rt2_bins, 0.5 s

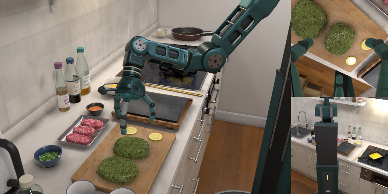R 587 65 145, 0 0 -100, -48 -88 0, 124, tips 0 -71 152, 61 35 153, -61 35 153. Base. Camera 722 943 681, -18 -87 -45, -98 21 0

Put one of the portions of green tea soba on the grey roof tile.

0 127 123 69 128 128 140 41 128 128 128 128 128 128 128 128 128 128 128 128
